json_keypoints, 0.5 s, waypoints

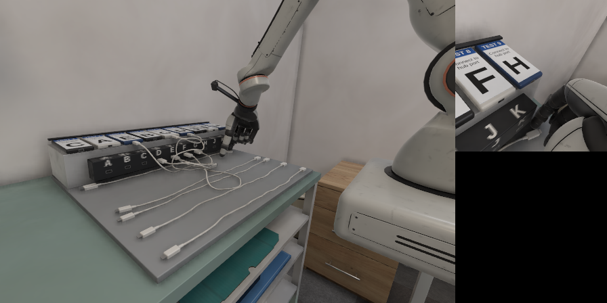R 644 -100 38, 24 19 -95, 42 -90 -8, 60, tips 21 10 177, 22 122 177, 9 62 106, -14 57 94, -30 56 85. Base. Camera 123 526 254, 62 -74 -27, -76 -65 5
{"arm": {"points": [614.8, -123.3, 151.9, 627.3, -63.9, 40.9, 661.1, -136.5, 34.9], "thumb": [21.1, 10.4, 176.8], "index": [21.9, 122.1, 177.3], "middle": [8.8, 62.0, 105.6], "ring": [-14.1, 57.2, 93.7], "little": [-29.9, 55.8, 85.0]}, "base": [0.0, 0.0, 0.000]}

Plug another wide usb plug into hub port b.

{"arm": {"points": [577.1, -110.4, 152.1, 589.3, -51.2, 41.0, 622.9, -123.2, 34.9], "thumb": [21.3, 10.3, 176.9], "index": [21.0, 121.8, 178.3], "middle": [8.7, 62.0, 105.7], "ring": [-14.2, 57.2, 93.6], "little": [-29.5, 55.9, 85.2]}, "base": [0.1, 0.0, 0.000]}
